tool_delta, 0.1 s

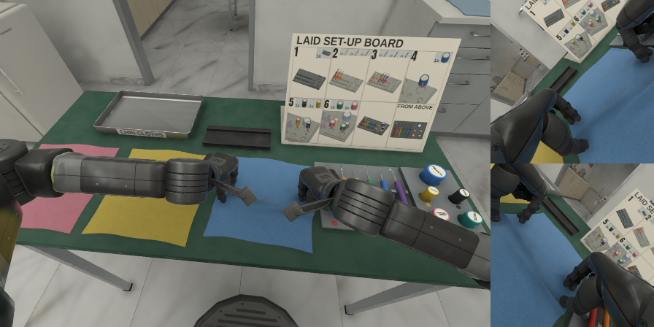R 148 497 287, 1 99 11, -17 -10 98, 14, tips 17 17 125, 23 46 124, 6 46 125, -10 40 66, -21 39 59. L -46 497 328, 1 99 11, -35 10 -93, 32, tips 18 -4 124, 24 -51 126, 6 -52 126, -10 -40 66, -22 -39 60. Base. Head 6 49. Camera 515, 0 78 62, 100 0 0

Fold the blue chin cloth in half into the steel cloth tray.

R498502503499500500486t502540487i495486493m498485491r500500498l500500498 L496495505501499500482t497493500i500504498m500505500r500500500l500500500 B500500500 E501500
